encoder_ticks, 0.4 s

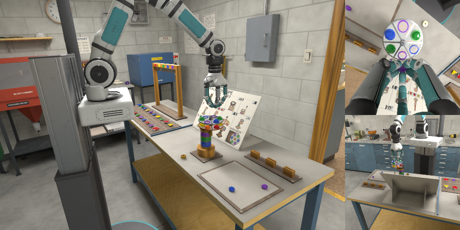R joints 4 22 112 0 46 -84, 548 -36 259, 0 0 -100, 19 98 0, 17, tips 0 -16 147, 16 -5 147, 10 13 147, -10 13 147, -16 -5 146. Torso joints 806. Base. Camera 121 -896 535, 23 92 -32, 96 -26 -6
2098,2296,3319,2050,2574,1094,17,0,-16,147,16,-5,147,10,13,147,-10,13,147,-16,-5,146,806,0,0,2048

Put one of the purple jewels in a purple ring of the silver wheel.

2108,2321,3338,2049,2531,1103,2,0,-7,143,4,-1,141,3,4,140,-2,4,141,-5,-2,141,806,0,0,2048
